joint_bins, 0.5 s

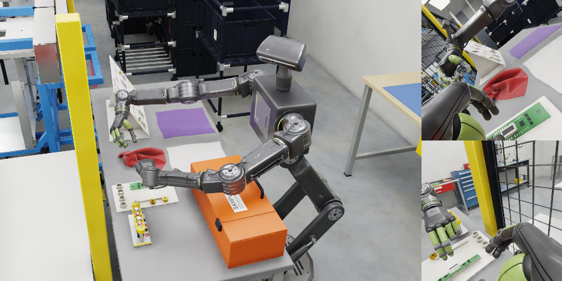R joints 76 16 -40 18 105 -84 -31, 637 -137 142, -39 64 -66, 79 60 12, 40, tips 15 19 125, 24 74 125, 7 74 125, -10 40 66, -22 39 59. L joints 76 25 -84 55 140 -60 -81, 579 32 75, 0 -40 -91, -1 91 -40, 29, tips 15 -25 124, 23 -69 125, 6 -69 125, -10 -40 66, -21 -39 60. Torso joints 419. Base. Camera 758 1541 1257, -23 -80 -55, -97 25 3

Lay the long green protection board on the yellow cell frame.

128 128 128 128 128 128 128 107 128 128 128 128 128 128 128 128 128 128 128 128 128 128 128 126 128 126 129 132 132 125 55 128 125 128 127 130 128 128 130 128 128 128 127 128 128 127 128 128 128 128
